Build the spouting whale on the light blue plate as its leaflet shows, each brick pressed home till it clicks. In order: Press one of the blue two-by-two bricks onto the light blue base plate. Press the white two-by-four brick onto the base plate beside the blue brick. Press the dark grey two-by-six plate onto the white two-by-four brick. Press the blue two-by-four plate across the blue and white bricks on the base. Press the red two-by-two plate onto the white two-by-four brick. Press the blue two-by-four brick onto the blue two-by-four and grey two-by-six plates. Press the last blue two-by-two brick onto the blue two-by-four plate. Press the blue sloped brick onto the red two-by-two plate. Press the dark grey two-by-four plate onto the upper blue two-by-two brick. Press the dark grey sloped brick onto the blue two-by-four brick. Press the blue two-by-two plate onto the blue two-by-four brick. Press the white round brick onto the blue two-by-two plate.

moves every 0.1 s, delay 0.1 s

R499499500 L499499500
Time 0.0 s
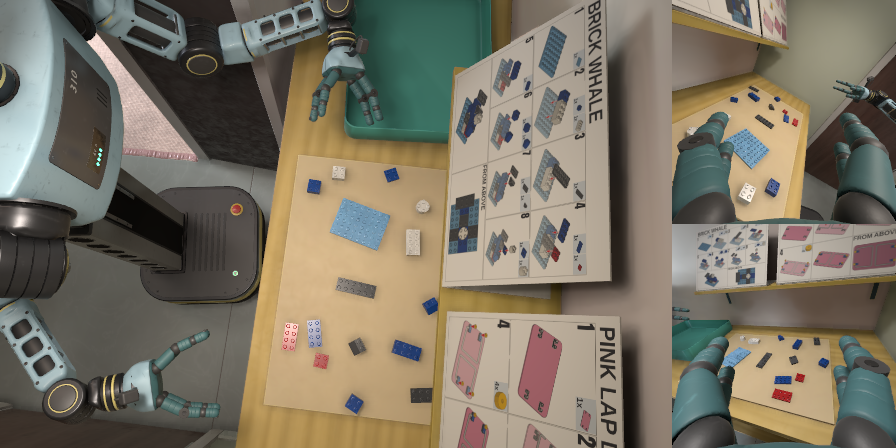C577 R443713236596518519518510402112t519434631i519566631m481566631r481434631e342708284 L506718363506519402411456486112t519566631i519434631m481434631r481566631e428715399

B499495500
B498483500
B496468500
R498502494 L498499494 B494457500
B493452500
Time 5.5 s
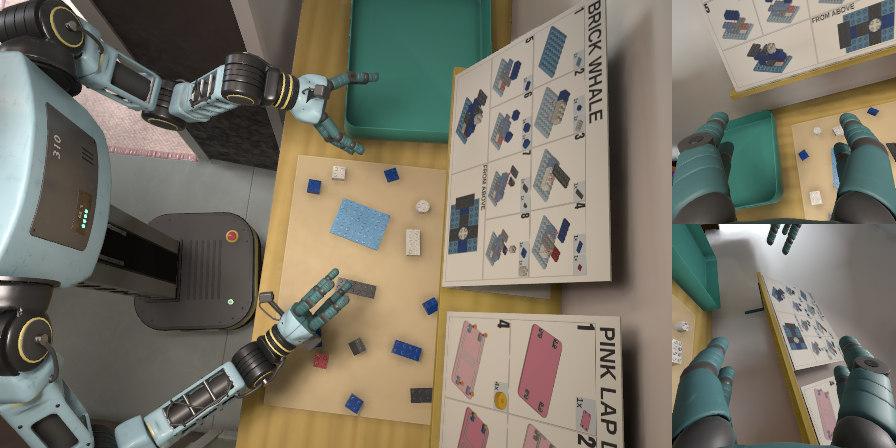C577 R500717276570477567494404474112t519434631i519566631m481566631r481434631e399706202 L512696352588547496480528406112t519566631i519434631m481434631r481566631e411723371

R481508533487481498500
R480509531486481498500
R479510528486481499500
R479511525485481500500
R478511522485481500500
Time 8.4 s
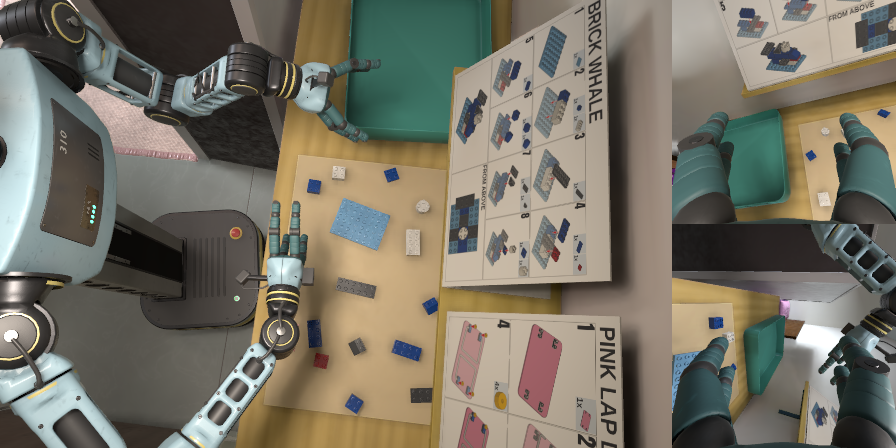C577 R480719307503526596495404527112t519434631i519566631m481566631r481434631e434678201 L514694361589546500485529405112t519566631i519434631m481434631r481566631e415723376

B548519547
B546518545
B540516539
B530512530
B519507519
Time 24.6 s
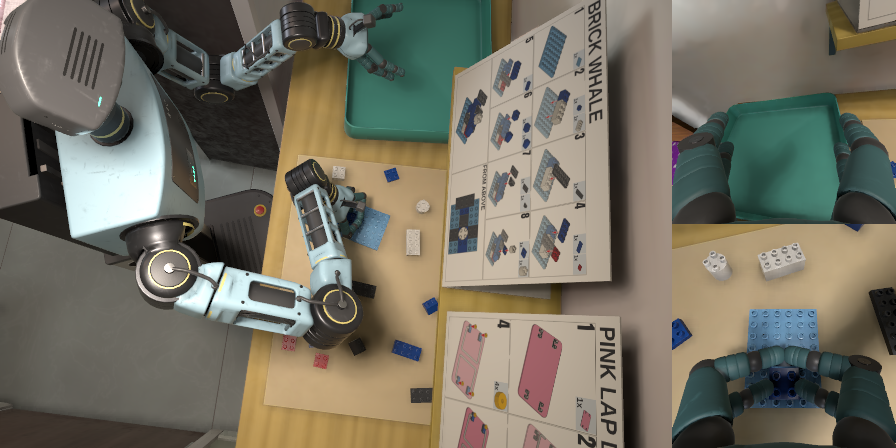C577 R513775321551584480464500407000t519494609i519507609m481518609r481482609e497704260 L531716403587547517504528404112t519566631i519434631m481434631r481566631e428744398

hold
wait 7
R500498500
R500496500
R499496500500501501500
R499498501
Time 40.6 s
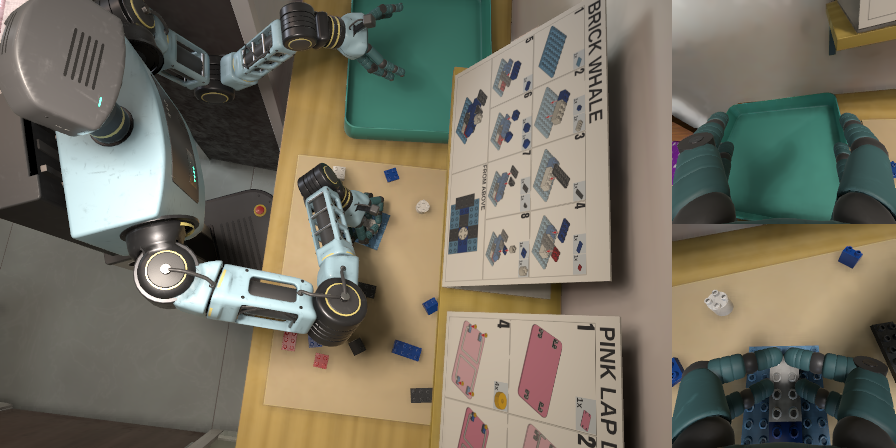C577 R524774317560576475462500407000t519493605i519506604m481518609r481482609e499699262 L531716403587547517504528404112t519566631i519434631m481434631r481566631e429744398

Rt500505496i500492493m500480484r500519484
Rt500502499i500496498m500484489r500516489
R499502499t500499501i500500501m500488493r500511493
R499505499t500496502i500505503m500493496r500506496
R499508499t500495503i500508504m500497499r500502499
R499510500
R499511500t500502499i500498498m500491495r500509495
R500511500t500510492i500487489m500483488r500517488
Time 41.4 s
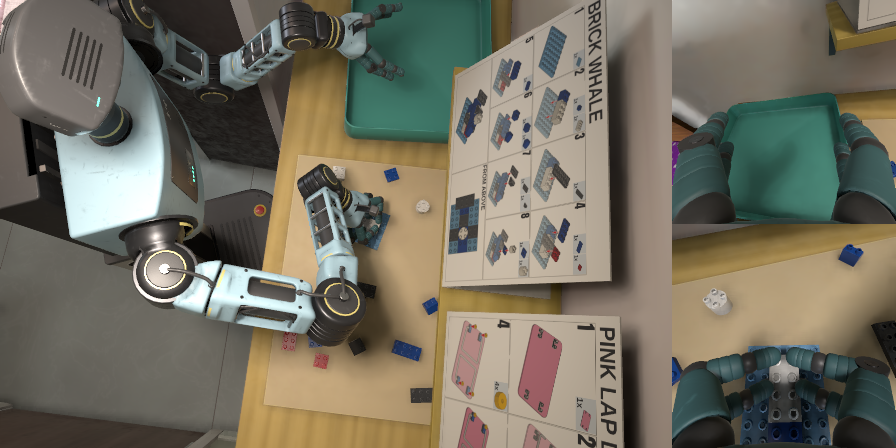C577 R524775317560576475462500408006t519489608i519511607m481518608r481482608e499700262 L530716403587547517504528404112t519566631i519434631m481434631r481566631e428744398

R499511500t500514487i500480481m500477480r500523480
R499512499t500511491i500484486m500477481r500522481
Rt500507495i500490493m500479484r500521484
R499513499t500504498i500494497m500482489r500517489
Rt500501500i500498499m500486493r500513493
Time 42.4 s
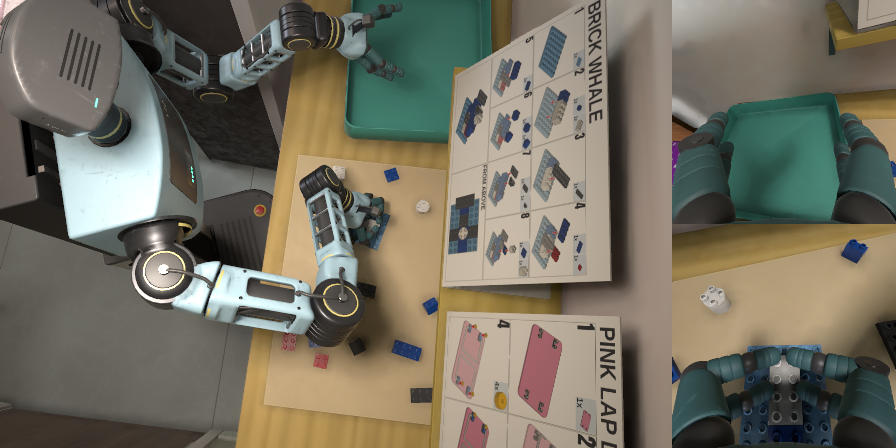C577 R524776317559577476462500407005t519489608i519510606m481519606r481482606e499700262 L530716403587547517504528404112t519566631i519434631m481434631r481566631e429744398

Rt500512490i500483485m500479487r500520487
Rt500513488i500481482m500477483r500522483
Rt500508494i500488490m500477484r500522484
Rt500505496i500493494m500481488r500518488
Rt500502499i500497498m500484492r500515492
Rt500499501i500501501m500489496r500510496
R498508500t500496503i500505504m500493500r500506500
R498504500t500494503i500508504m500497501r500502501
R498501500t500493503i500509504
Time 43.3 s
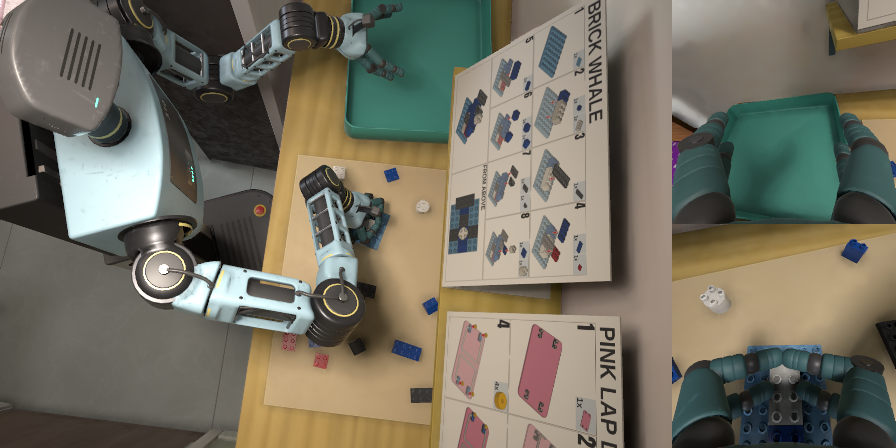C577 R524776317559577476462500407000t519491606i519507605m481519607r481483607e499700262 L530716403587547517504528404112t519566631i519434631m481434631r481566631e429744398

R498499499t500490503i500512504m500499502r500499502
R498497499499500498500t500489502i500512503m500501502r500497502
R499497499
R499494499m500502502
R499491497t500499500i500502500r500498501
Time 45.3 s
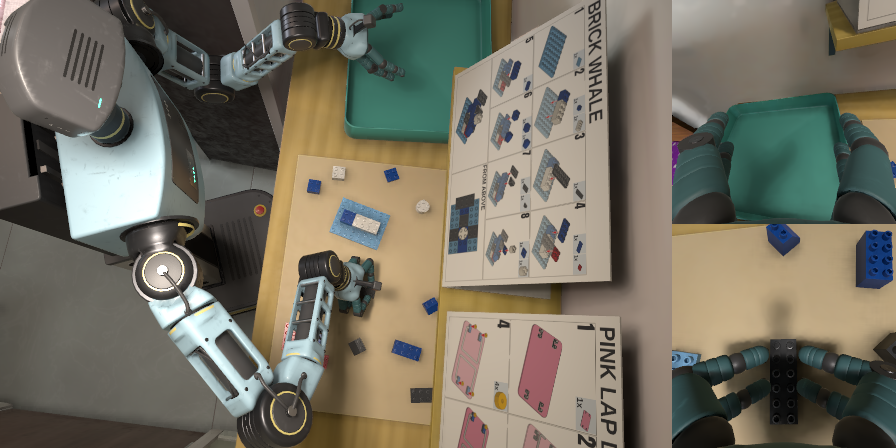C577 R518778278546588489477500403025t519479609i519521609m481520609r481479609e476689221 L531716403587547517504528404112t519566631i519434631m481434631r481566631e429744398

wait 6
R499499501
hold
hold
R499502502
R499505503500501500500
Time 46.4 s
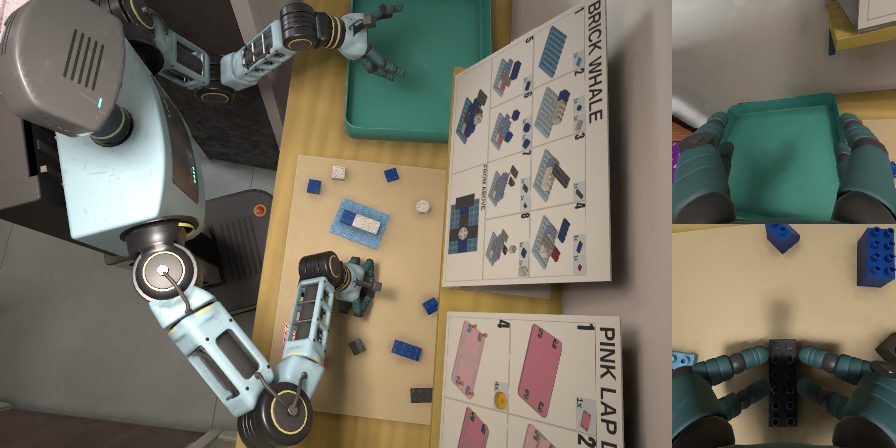C577 R518779279546588489477500403025t519479609i519521609m481520609r481479609e477690222 L531716403587547517504528404112t519566631i519434631m481434631r481566631e429744398

R499506503e507500505
R499504501
R499502500
R499502500t500505500i500495500m500495500r500505500
hold
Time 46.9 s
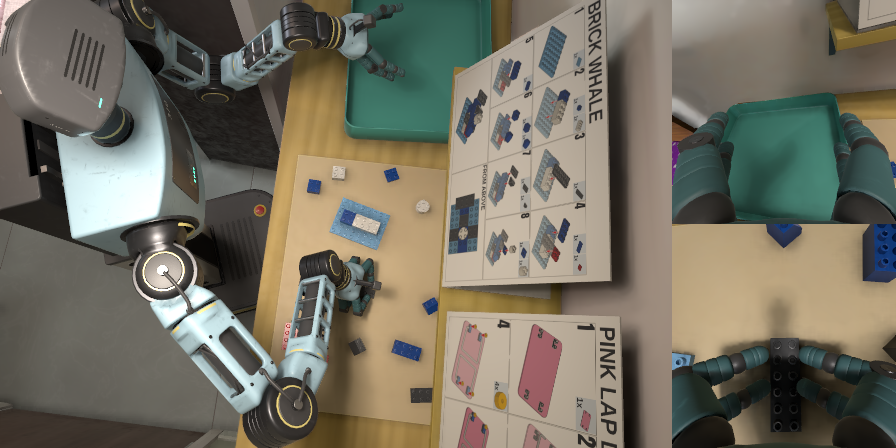C577 R518781279545588489476500403023t519480610i519520609m481519609r481480609e478690223 L531716403587547517504528404112t519566631i519434631m481434631r481566631e429744398

R499501501t500505500i500495500m500495500r500505500
Rt500505500i500495500m500500499r500501500
R499500500t500505499i500495500r500500499
Rt500505500i500495500m500499499
R499499500t500505500i500495500m500499500
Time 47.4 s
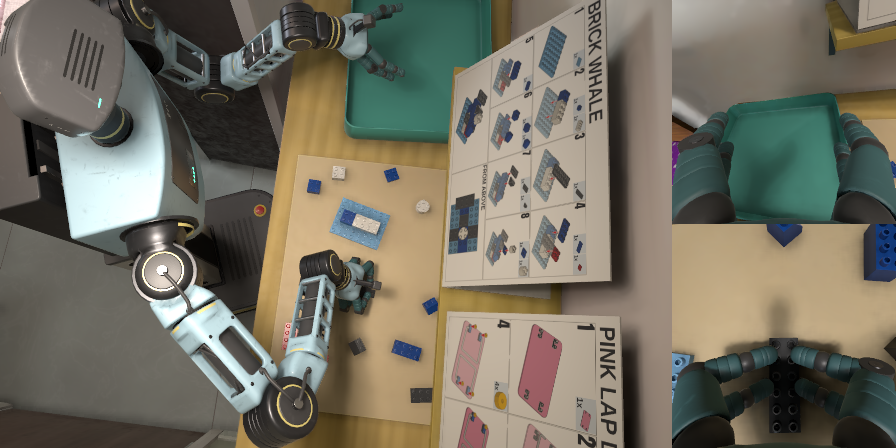C577 R518781279545588489476500403008t519489609i519512609m481518609r481482609e479690223 L531716403587547517504528404112t519566631i519434631m481434631r481566631e429744398

Rt500505500i500495500
R499498500t500505500i500495500
R499497501t500504500i500495500
R499497501t500501499i500498499m500497498r500503499
R499497501t500502497i500497496m500494496r500505497
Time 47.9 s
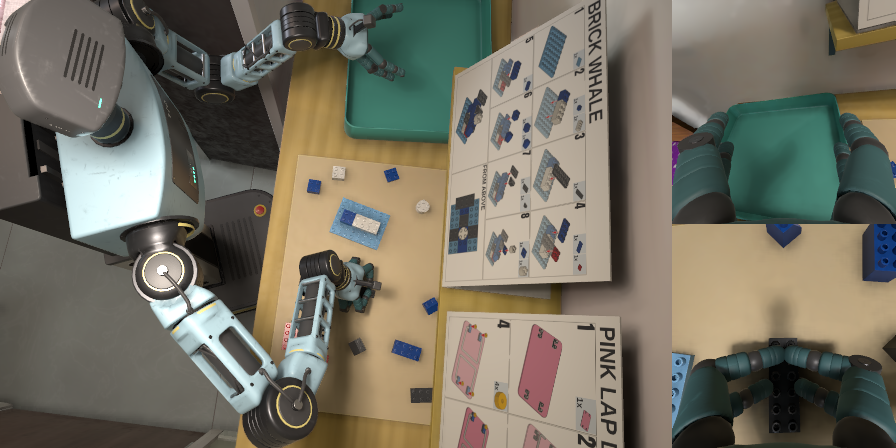C577 R518781279545588489476500403000t519494610i519507610m481518610r481481609e478690223 L531716403587547517504528404112t519566631i519434631m481434631r481566631e429744398

R499497500t500500498i500499498m500497498r500503499
R499497500
R499496500
R499495501
R499494501r500503498
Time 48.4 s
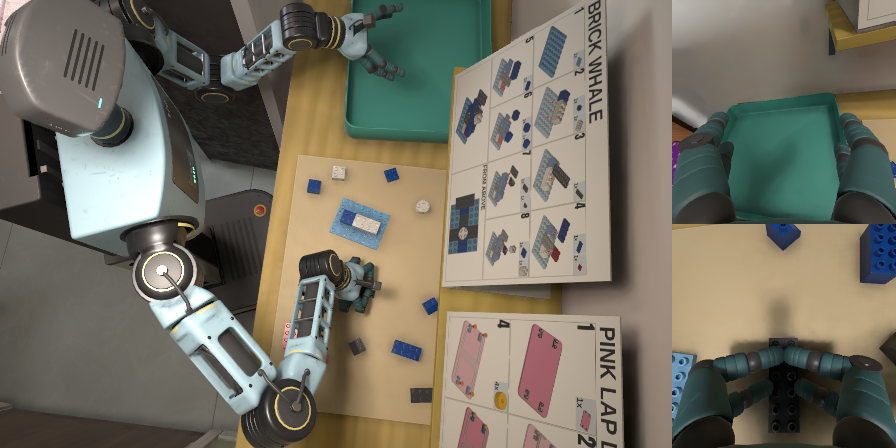C577 R518779279545588489476500403000t519493608i519507608m481518609r481481609e478689223 L531716403587547517504528404112t519566631i519434631m481434631r481566631e429744398

hold
hold
hold
R499495502500503500500
R499492504500506500500
R500489509500513500500
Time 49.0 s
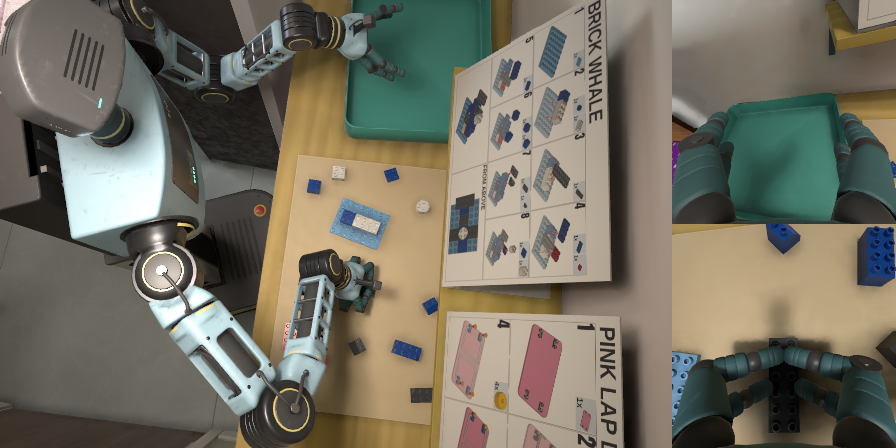C577 R518778279545588488476500403000t519493608i519507608m481518609r481481609e478689222 L531716403587547517504528404112t519566631i519434631m481434631r481566631e429744398

R501489512500518500500
R501489515500522500500
R500490515500523500500
R500492516500524500500
R500493516500524500500
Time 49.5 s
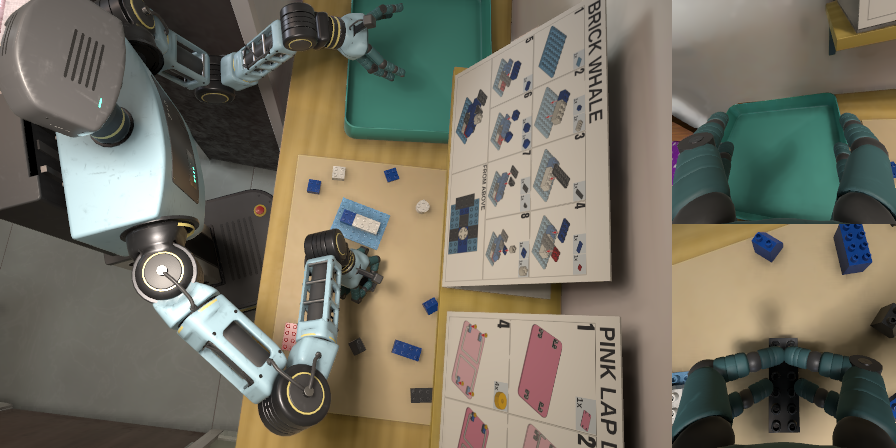C577 R518774284541589477451500413000t519493608i519507608m481518609r481481609e485690229 L531716403587547517504528404112t519566631i519434631m481434631r481566631e429744398

R500493516500523500500e519503527
R499494516500523500500e518502528
R499494516500523500500e516502526
R499495516500523500500e513507525
R499495516500523500500e511507524
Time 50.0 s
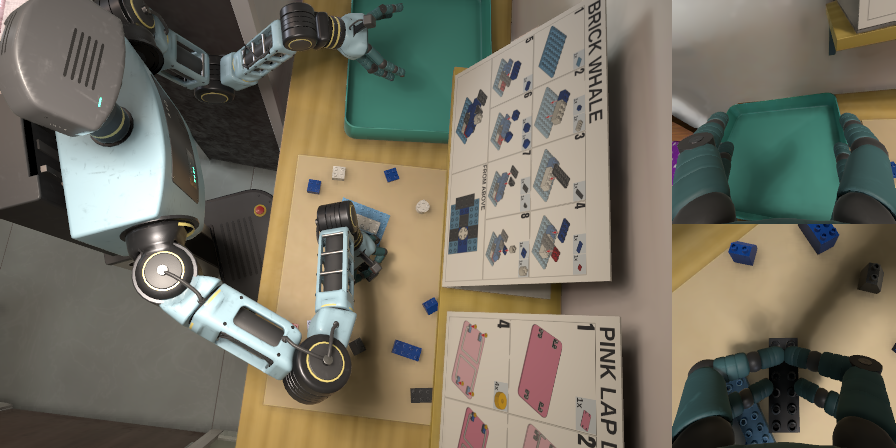C577 R518771290530589465423500436000t519493608i519507608m481518609r481481609e493692240 L531716403587547517504528404112t519566631i519434631m481434631r481566631e428744398

R499496516500523500500
R499496517500523500500
R499496517500523500500
R498497518500524500500
R498497517500524500500
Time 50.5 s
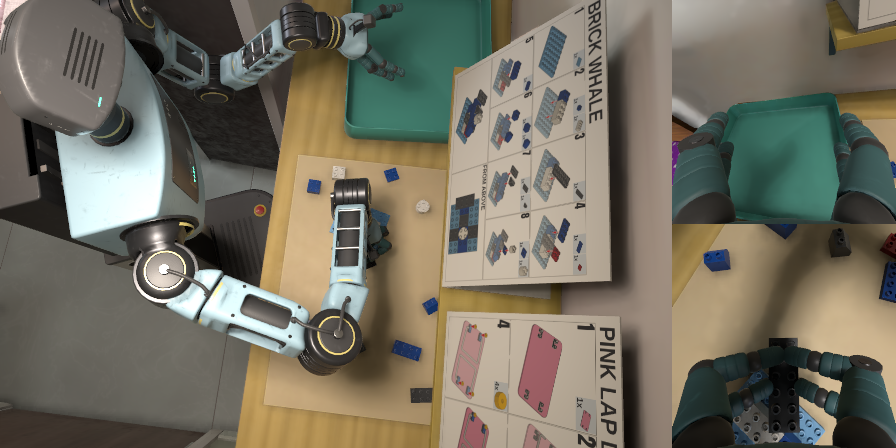C577 R518769298513589456404500471000t519493608i519507608m481518609r481481609e498695253 L531716403587547517504528404112t519566631i519434631m481434631r481566631e428744398

R498498518500523500500
R499499518500523499500
R499499518500523499500
R499500518500523499500
R498501519500523500500
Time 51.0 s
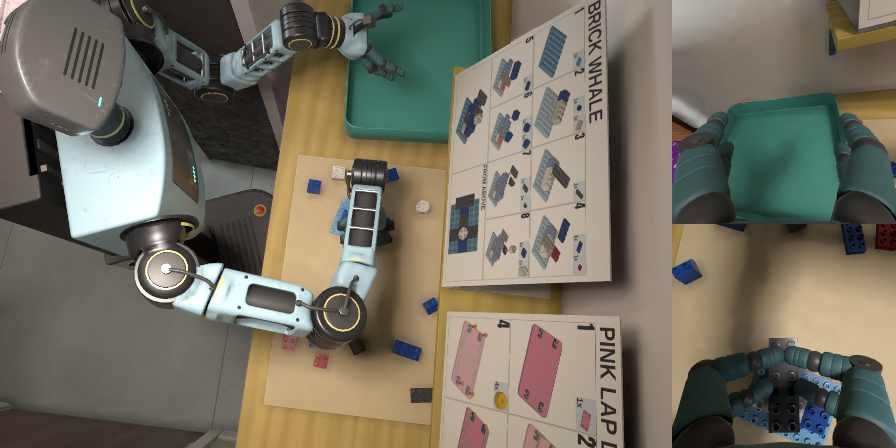C577 R517769305499589453400500503000t519493608i519507608m481518609r481481609e499698260 L531716403587547517504528404112t519566631i519434631m481434631r481566631e428744398

R498503518501522500500
R498505516501518500500
R499507511500514500500
R499506506500508500500
R499504503
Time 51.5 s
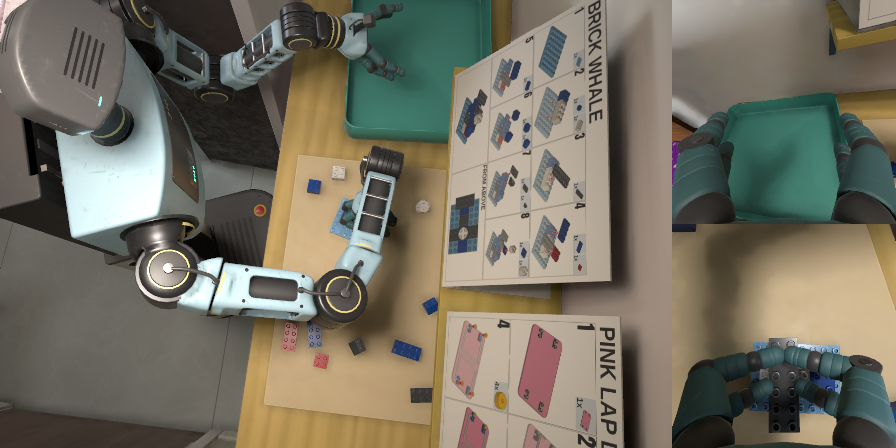C577 R517771313483588456406500535000t519493608i519507608m481518609r481481609e500702268 L531716403587547517504528404112t519566631i519434631m481434631r481566631e428744398

hold
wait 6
R499499499
hold
hold
hold
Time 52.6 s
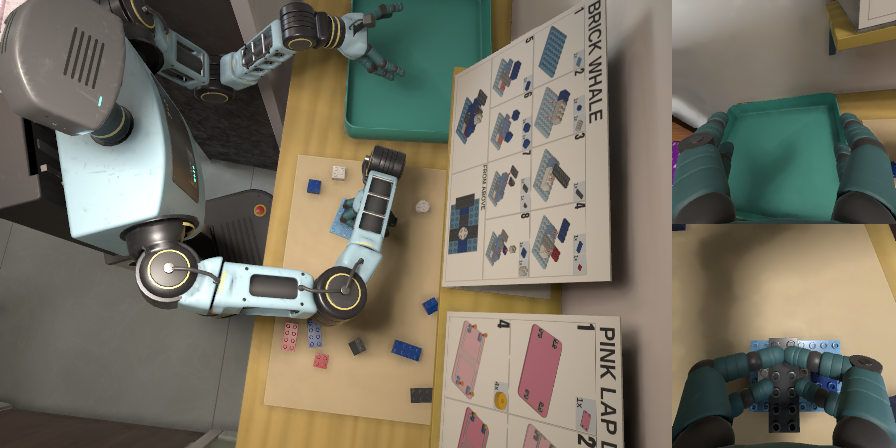C577 R517772313483589457407500537000t519493608i519507608m481518609r481481609e499702268 L531716403587547517504528404112t519566631i519434631m481434631r481566631e428744398

R499502499500501499500
R499504499501501499500
R498505499
R498505500
hold
R499502500
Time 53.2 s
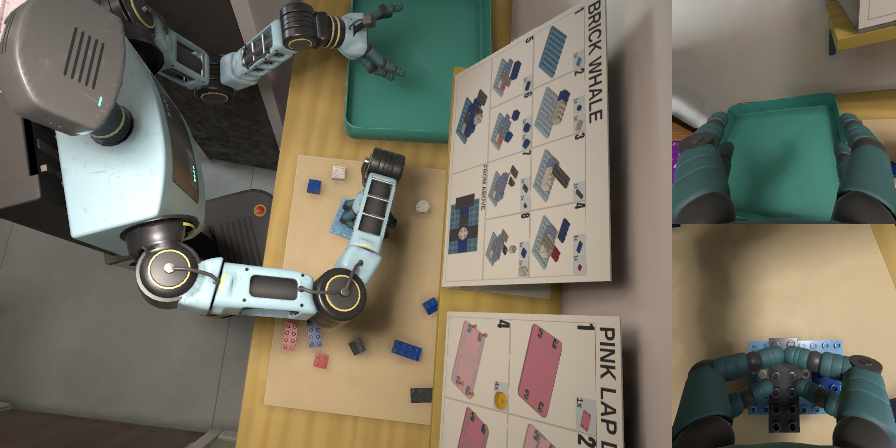C577 R517773313483589458407500537000t519493608i519507608m481518609r481481609e499703268 L531716403587547517504528404112t519566631i519434631m481434631r481566631e428744398

hold
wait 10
R499499500
R499497500
hold
hold
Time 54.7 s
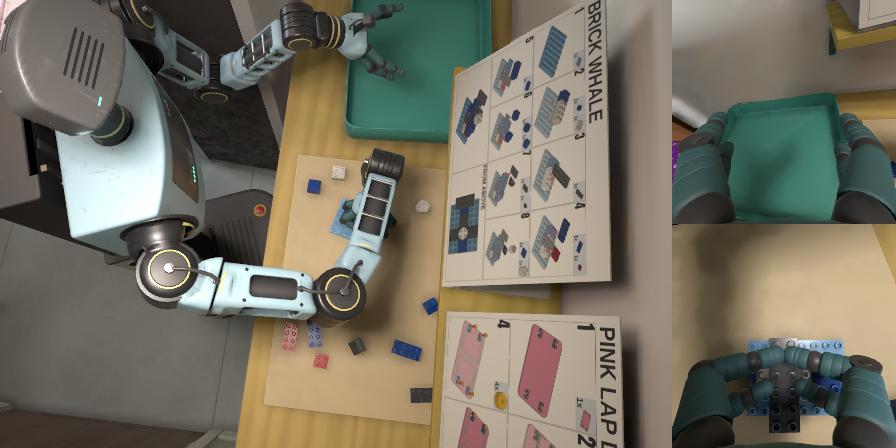C577 R517774313483589458407500537000t519493608i519507608m481518609r481482609e499703268 L531716403587547517504528404112t519566631i519434631m481434631r481566631e428744398

R499500500
R499501500500500501500
R499502500
hold
hold
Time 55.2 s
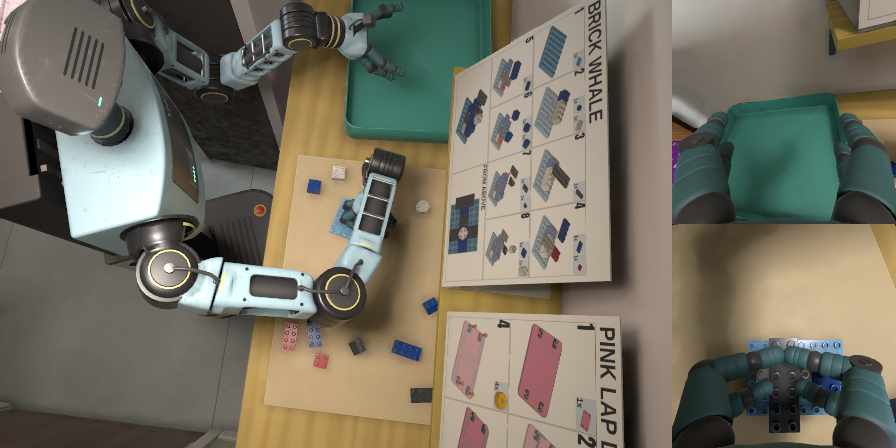C577 R517774313482589458407499537000t519493608i519507608m481518609r481482609e499703268 L531716403587547517504528404112t519566631i519434631m481434631r481566631e428744398

R499500500
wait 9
R500502500
R500505500
R499508500
R499510500
R499511499
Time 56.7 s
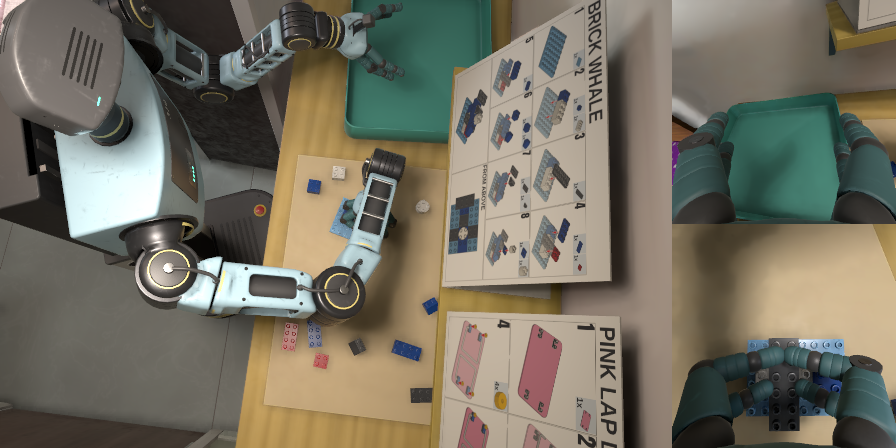C577 R517775314483589458407500537000t519493608i519507608m481518608r481481608e499703269 L530716403587547517504528404112t519566631i519434631m481434631r481566631e428744398

R499511500
R499511500
R500511500
hold
hold
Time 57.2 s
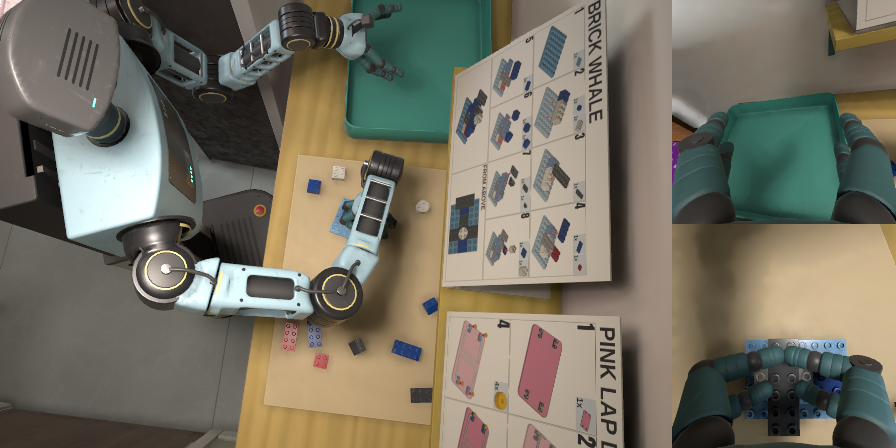C577 R517776313484590459407500537000t519493608i519507608m481518606r481481606e499704269 L530716403587547517504528404112t519566631i519434631m481434631r481566631e428744398

hold
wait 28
R499507499
R499503499
R499501499t500497500i500503500m500498502r500502502
R499498499t500491501i500509501m500500502r500500502
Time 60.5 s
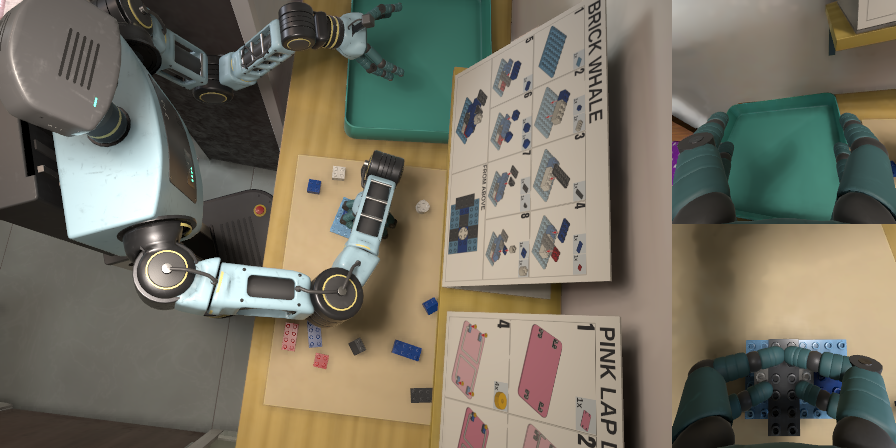C577 R517776314483590459407500537000t519493608i519507608m481518607r481481607e499704268 L530716403587547517504528404112t519566631i519434631m481434631r481566631e429744398

R499498499t500487501i500512501m500502502r500498502
R499497499i500511501
R498494499r500498502
R497490498m500502501r500499501
R495485492499499500500
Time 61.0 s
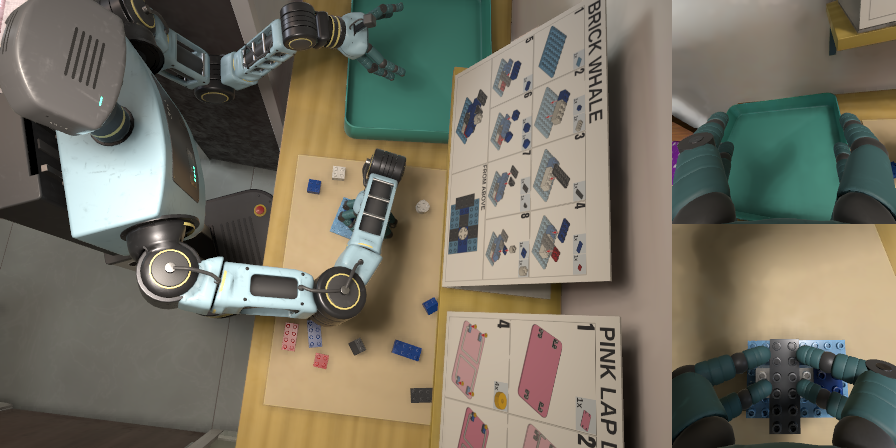C577 R517774313483589458407499537023t519480609i519520609m481520609r481480609e499703268 L531716403587547517504528404112t519566631i519434631m481434631r481566631e428744398

R491482482499497500500
R485484468499494500500m500499500
R480488456498491500500m500499500
R476493447498489501500
R474496442497488501500
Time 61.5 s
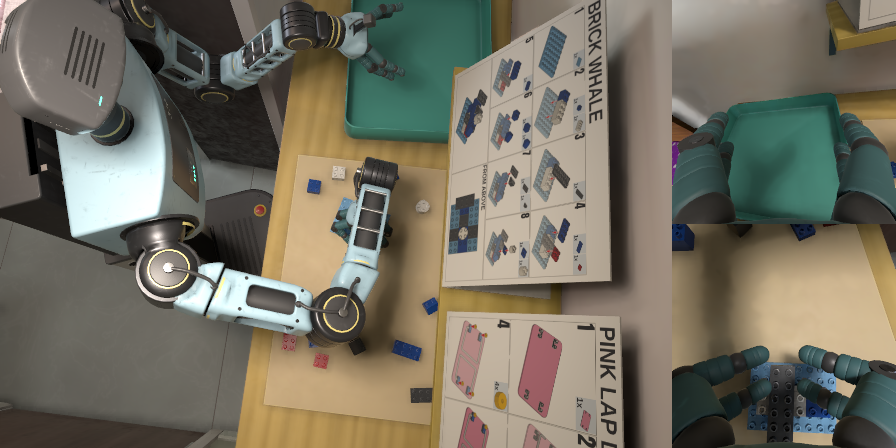C577 R512768304486589456405500531025t519480609i519520610m481520609r481480609e498700257 L531716403587547517504528404112t519566631i519434631m481434631r481566631e428744398

R473500440497488502500
R473502439497488501500
R472504440497488501500
R472506440497488501500
R473508442497488501500
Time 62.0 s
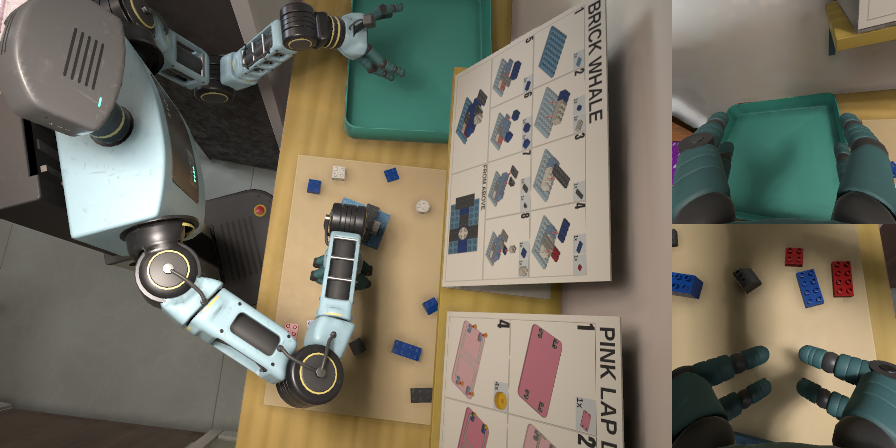C577 R501768278494587452401501513025t519480609i519520610m481520609r481480609e487695234 L531716403587547517504528404112t519566631i519434631m481434631r481566631e428744398

R474510445497488501500
R477512451497490501500m500501500
R480512459498491500500
R485513468498493500500
R489513477499495500500
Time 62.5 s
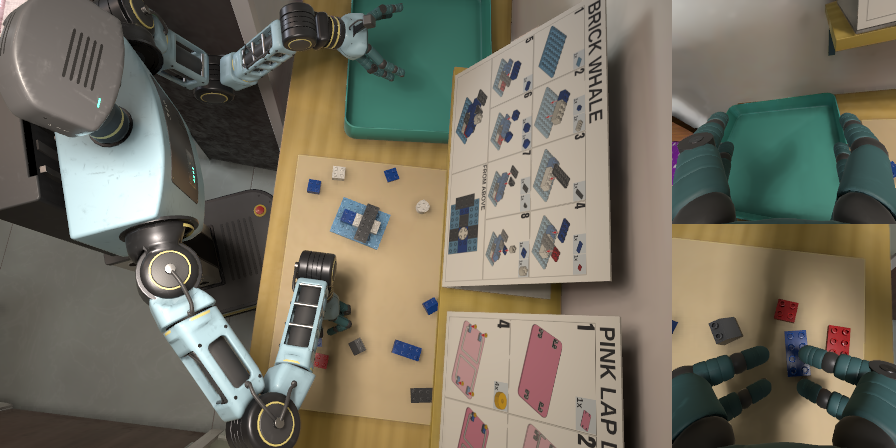C577 R491773254502586448400500496025t519480609i519520610m481520609r481480609e470691218 L531716403587547517504528404112t519566631i519434631m481434631r481566631e428744398

R492512485499497500500
R495510491
R496507496
R498505499
hold
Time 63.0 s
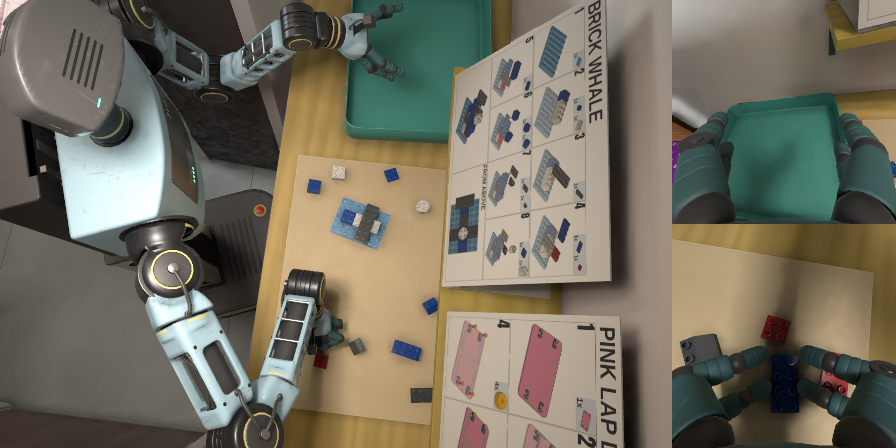C577 R488778247504585447400500491025t519480609i519520610m481521609r481480609e465690215 L531716403587547517504528404112t519566631i519434631m481434631r481566631e428744398

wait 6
R499499501
hold
hold
R499502502
R498505502
R498506502499499500500
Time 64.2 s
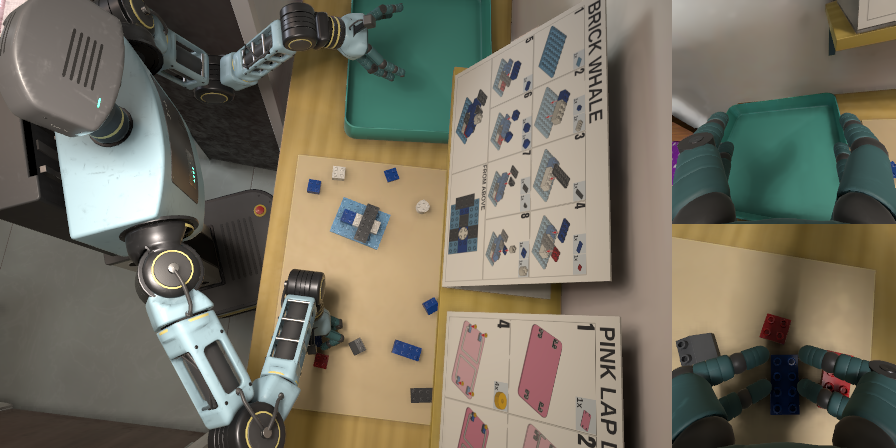C577 R488779247504585447400500491025t519480609i519520610m481521609r481480609e466690215 L531716403587547517504528404112t519566631i519434631m481434631r481566631e428744398

R499505501
R499503501
Rt500505500i500495500m500495500r500505500
R499501501
R499501501t500505500i500495500m500495500r500505500
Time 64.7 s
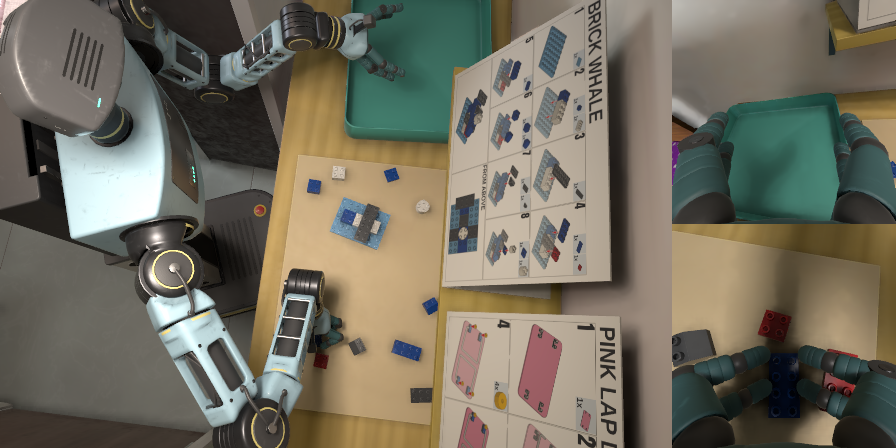C577 R488781247505585447400500490021t519482609i519519609m481519609r481482609e467691216 L531716403587547517504528404112t519566631i519434631m481434631r481566631e428744398

Rt500505500i500495500m500499500r500501500
Rt500505500i500495500
R499500500t500505500i500495500m500500499
Rt500505500i500495500
R499499500t500505500i500495500
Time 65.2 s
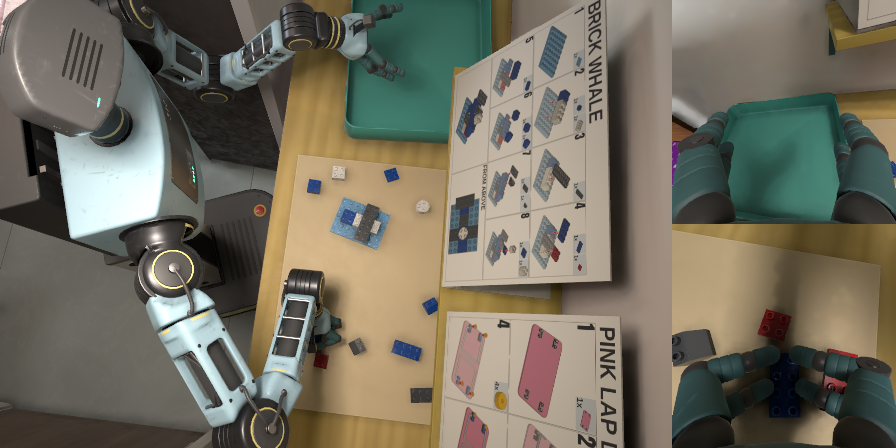C577 R488781247505585447400500490004t519490609i519511609m481519609r481482609e467691216 L531716403587547517504528404112t519566631i519434631m481434631r481566631e428744398

R499498500t500505500i500495500
Rt500504500i500495500
R499497501t500503497i500495495m500493496r500507496
R499497501t500504495i500493493m500490494r500510494
R499496501t500500498i500498497m500496498r500504497
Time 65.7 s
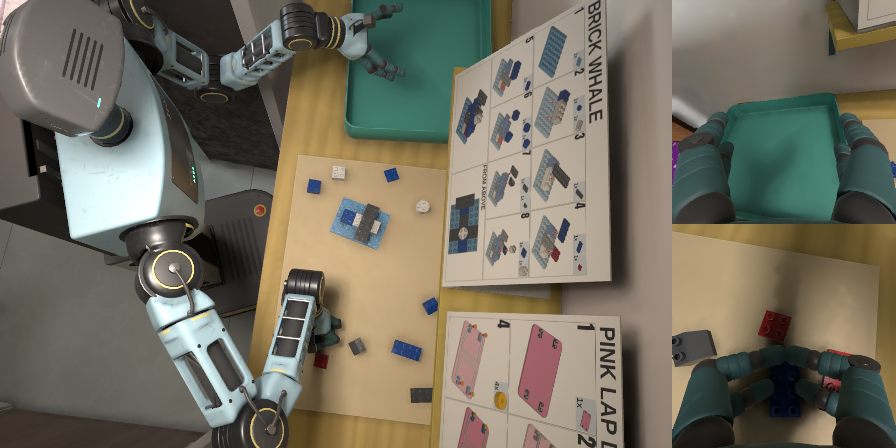C577 R488780247505585447400500490000t519495608i519506608m481519609r481483610e467691216 L531716403587547517504528404112t519566631i519434631m481434631r481566631e428744398

R499494500t500499500i500500499m500497499r500503498
R499493500t500499500
Ri500500499
Rm500497498
R499499501
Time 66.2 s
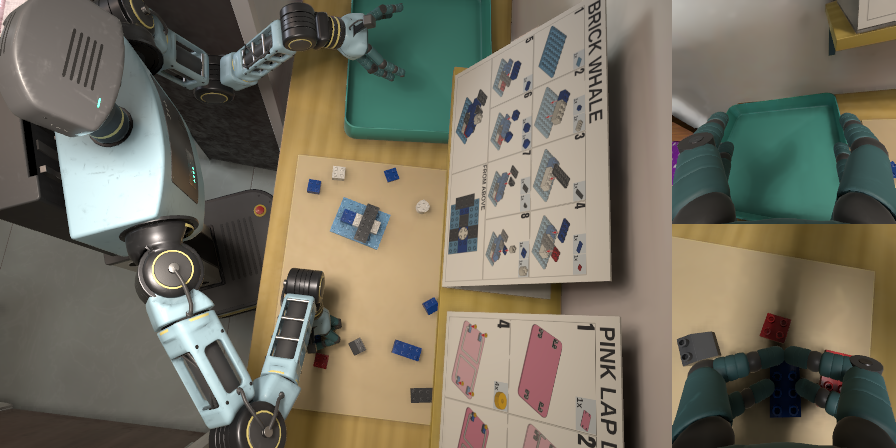C577 R488778247505585447400500490000t519493608i519507608m481519609r481483609e466690215 L531716403587547517504528404112t519566631i519434631m481434631r481566631e428744398

Rt500506496i500491493m500488492r500512492
Rt500511491i500484486m500480484r500519484
Rt500511490i500484484m500479482r500521482
R499499501t500507494i500489490m500482487r500517487
R500496502t500503497i500494494m500487491r500513491
R502493506500498499500t500500499i500499499m500491495r500508495
R507490513500494499500t500496501i500504501m500497498r500503498
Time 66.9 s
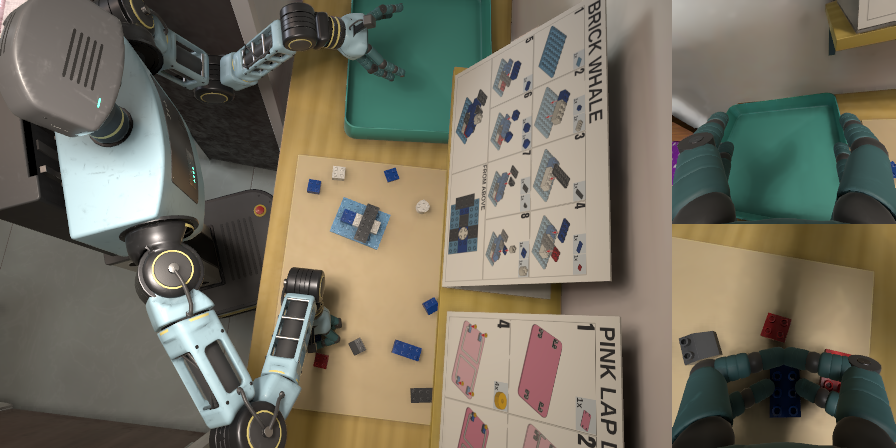C577 R488777248505585447400500490000t519495607i519505606m481519609r481483609e466690215 L531716403587547517504528404112t519566631i519434631m481434631r481566631e428744398

R512488522500490500500
R518486532500485500500t500497501i500503501e523504515
R522485541500482500500t500502499i500497498m500493496r500507496e530504520
R524486546500479500500t500508494i500488490m500484488r500516488
R524487549500478500500t500513489i500482482m500477480r500523480
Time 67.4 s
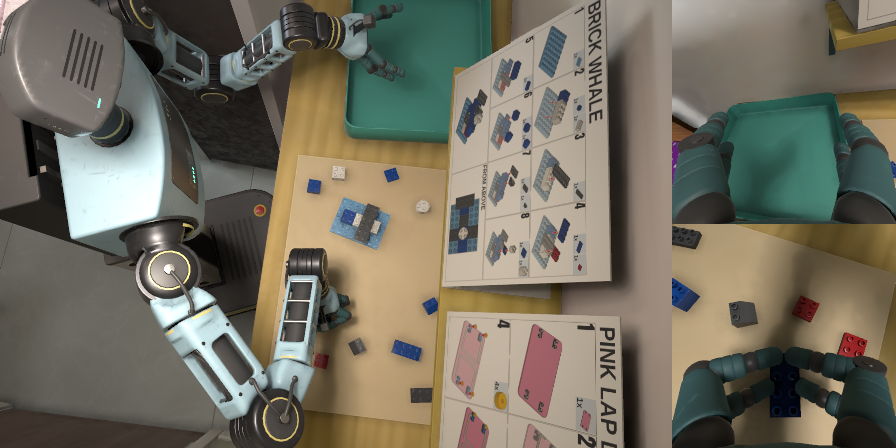C577 R497772262517585449405500468000t519494606i519506605m481519609r481483609e476692222 L531716403587547517504528404112t519566631i519434631m481434631r481566631e429744398

R522489551500477500500t500510491i500485486r500522480
R520489552501477500500t500506495i500491492m500481485r500519485
R518491552501477500500t500503498i500495496m500485489r500515489
R516492553501477500500t500499500i500500499m500490493r500510493
R514494554501477499500t500496502i500504502m500495497r500505497
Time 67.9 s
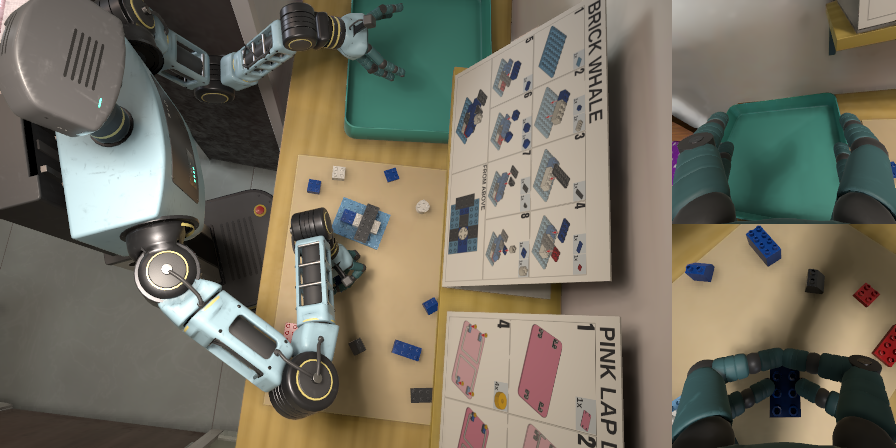C577 R507767285533585459422500437000t519494605i519505604m481519609r481483609e489695236 L531716403587547517504528404112t519566631i519434631m481434631r481566631e429744398

R512495554501477499500t500495502i500506503m500497498r500503498
R510496554501478500500t500497502i500505503e519501538
R508498554500478500500t500504497i500495496m500488492r500512492e518499538
R506501550501480500500t500511491i500485487m500480484r500519484
R504504544501482500500t500514488i500481482m500476478r500523478
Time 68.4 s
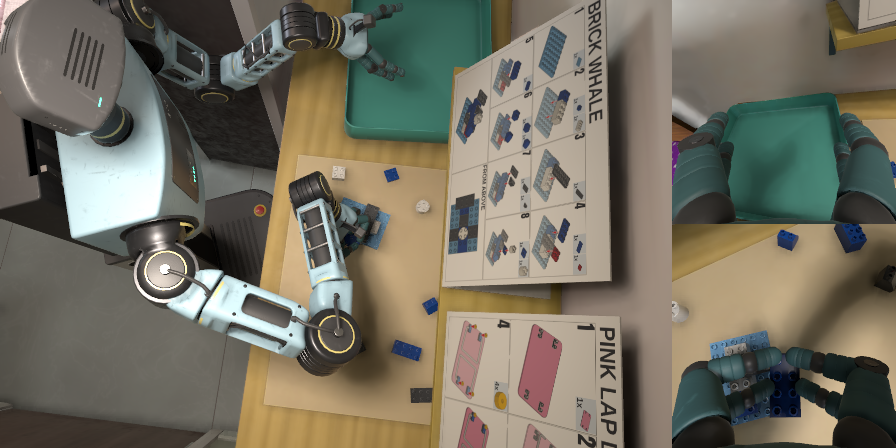C577 R512766309545585472447499415000t519494605i519505603m481519609r481483609e498696253 L531716403587547517504528404112t519566631i519434631m481434631r481566631e428744398

R502506535501486500500t500509493i500487489m500478480r500522480
R501508527501489499500t500505497i500493494m500481485r500519485
R500509517501492499500t500502499i500497498m500485490r500515489
R499509510t500499501i500501501m500490494r500510494
R499507504500498500500t500496503i500505503m500495497r500505497
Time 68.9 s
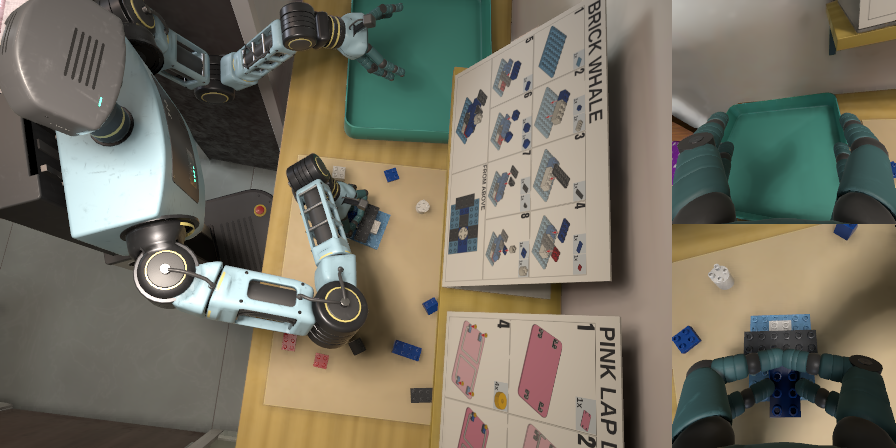C577 R513770321549585480462500408000t519494605i519505604m481519609r481483609e500698261 L531716403587547517504528404112t519566631i519434631m481434631r481566631e429744398

R499505502t500495503i500507504m500497498r500503498
hold
Rt500504497i500495496m500488492r500512492
Rt500511491i500485487m500480484r500519484
Rt500514488i500481482m500476479r500523479
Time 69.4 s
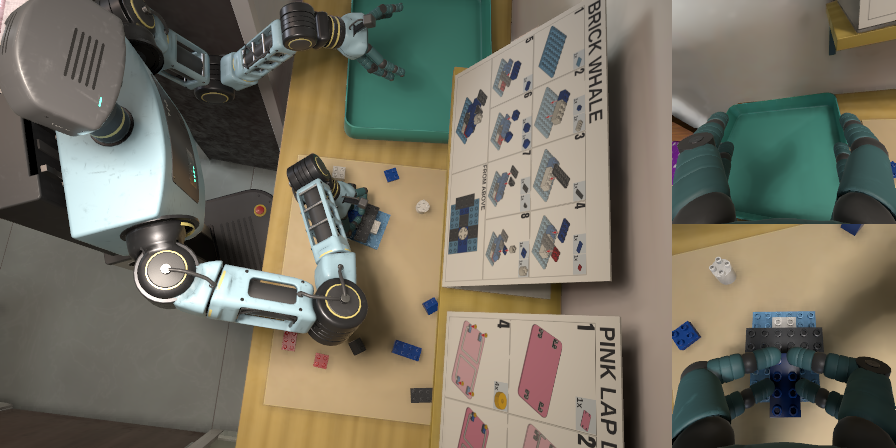C577 R513771322549585480462500407000t519494605i519506603m481519609r481483609e500699262 L531716403587547517504528404112t519566631i519434631m481434631r481566631e428744398

Rt500509493i500486488
Rt500506496i500491493m500479483r500520483
Rt500503498i500495497m500483487r500517487
Rt500499500i500499500m500487492r500513491
Rt500497502i500504502m500492495r500508495
Rt500494503i500508504m500497498r500503498
Ri500507504
Rt500501500i500499500m500492495r500508495
Rt500509494i500488491m500483488r500517488
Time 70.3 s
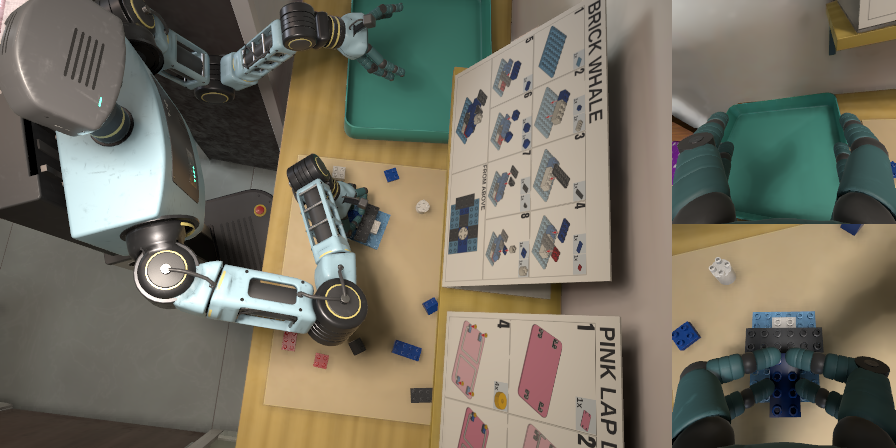C577 R513771321549585480462500407006t519488607i519511606m481519609r481483609e500699262 L531716403587547517504528404112t519566631i519434631m481434631r481566631e428744398

Rt500515488i500481482m500477479r500523479
Rt500512490i500484485
Rt500507495i500490492m500479482r500521482
Rt500504498i500494497m500482487r500518487
R499501500t500501500i500498500m500486491r500513491
R499503500501500501500t500498502i500502502m500491495r500509495
R499505500t500495503i500507504m500496498r500504498
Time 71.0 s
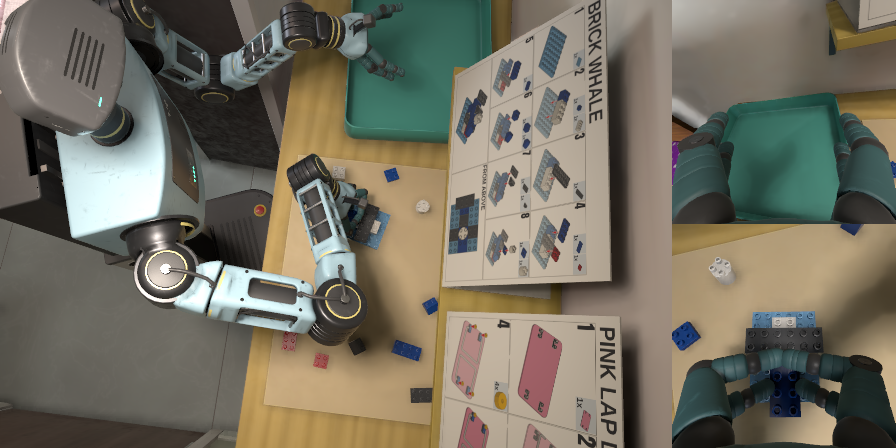C577 R513771321549585480462500407000t519494605i519505603m481519609r481483609e500699262 L531716403587547517504528404112t519566631i519434631m481434631r481566631e428744398

R500505500m500497498r500503498
R499504500i500504502m500496498r500504498
R499502500t500506496i500492494m500486491r500513491
R499501500t500512490i500483485m500479483r500521482
Rt500514488i500482483m500476479r500523478
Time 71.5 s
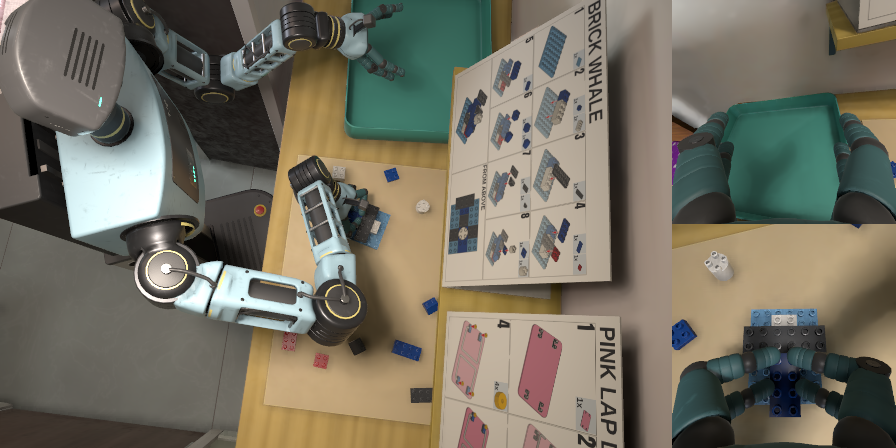C577 R513773322548586481462500407003t519490607i519509606m481519609r481483609e499699262 L531716403587547517504528404112t519566631i519434631m481434631r481566631e428744398

Rt500509492i500488489m500477479r500523479
Rt500505496i500492494m500480484r500520484
Rt500502498i500496497m500484488r500516488
Rt500499500i500501500m500488492r500512492
Rt500496502i500505503m500493496r500507496
Rt500495503i500508505m500497498r500503498
Rt500496503
Rt500502499i500498499m500491494r500509494
